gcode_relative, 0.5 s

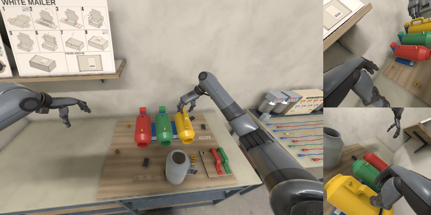R 633 -204 246, 1 1 -100, -2 100 1, 33, tips 17 22 124, 26 71 125, 6 71 125, -13 40 66. L 539 364 337, 0 0 -100, -91 42 0, 87, tips 17 5 123, 28 -98 125, 6 -99 125, -17 -99 121. Base. Head -5 41. Camera 134 -7 723, 75 -6 -66, -9 -100 0

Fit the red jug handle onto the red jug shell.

T1 G91 G1 X-60.5 Y-41.0 Z-5.6 A0.0 B0.0 C0.0 S29.0
T1 M100 (thumb) 0.2 0.5 -0.3
T1 M100 (index) -0.3 -0.7 -0.6
T1 M100 (middle) 0.0 -2.0 -0.2
T1 M100 (ring) 0.2 0.4 1.7
T2 G91 G1 X0.0 Y0.0 Z0.0 A0.0 B0.0 C0.0 S87.3
